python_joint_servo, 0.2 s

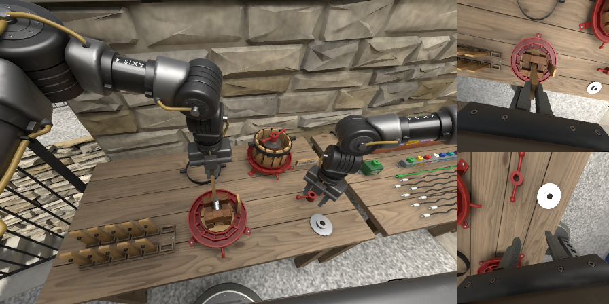R joints 101 53 -124 125 -65 -8 -145, 400 -350 211, 0 1 -100, -83 -56 0, 50. L joints 111 0 -106 103 -71 17 14, 449 3 342, -1 1 -100, 3 -100 -1, 11. Torso joints 879. Base. Camera 129 -10 775, 68 -8 -73, -12 -99 0
right.servo_j([1.769, 0.919, -2.165, 2.183, -1.138, -0.138, -2.535])
right.gripper.move(0.050)
left.servo_j([1.932, 0.002, -1.841, 1.798, -1.233, 0.300, 0.252])
left.gripper.move(0.011)
torso.move(0.879)
base.move(0.000, 0.000, 0.000)

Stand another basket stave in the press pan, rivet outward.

left.servo_j([1.919, -0.131, -1.889, 1.586, -1.207, 0.338, 0.526])
left.gripper.move(0.000)
